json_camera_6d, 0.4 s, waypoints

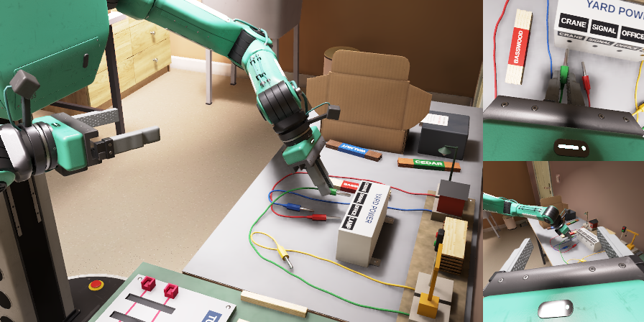R -163 -52 769, 77 -25 59, 64 28 -71, 110. L 179 55 1117, 49 84 24, -40 46 -79, 13. Camera 645, -1 -87 -49
{"right": {"position": [-0.163, -0.052, 0.769], "rotation": [-0.019, -0.927, -0.375, 0.643, 0.275, -0.715], "gripper": 0.110}, "left": {"position": [0.179, 0.055, 1.117], "rotation": [0.772, -0.296, -0.562, -0.398, 0.464, -0.792], "gripper": 0.013}}

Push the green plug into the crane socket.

{"right": {"position": [-0.163, -0.052, 0.769], "rotation": [-0.020, -0.927, -0.374, 0.643, 0.275, -0.715], "gripper": 0.110}, "left": {"position": [0.190, 0.058, 1.112], "rotation": [0.773, -0.296, -0.562, -0.398, 0.463, -0.792], "gripper": 0.000}}
